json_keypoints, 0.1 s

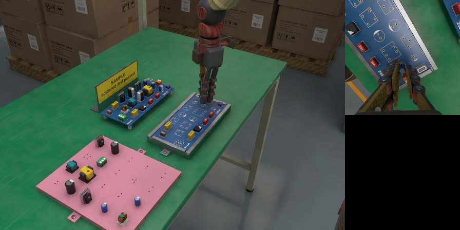R 695 -70 67, 0 0 -100, 94 -34 0, 12. Camera 169 679 659, 53 -60 -60, -74 -67 1
{"arm": {"points": [695.1, -69.7, 187.3, 679.9, -64.2, 67.3, 709.9, -75.0, 67.3]}}

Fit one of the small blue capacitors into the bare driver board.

{"arm": {"points": [693.5, -69.2, 183.7, 680.0, -65.1, 63.7, 707.9, -74.7, 63.8]}}
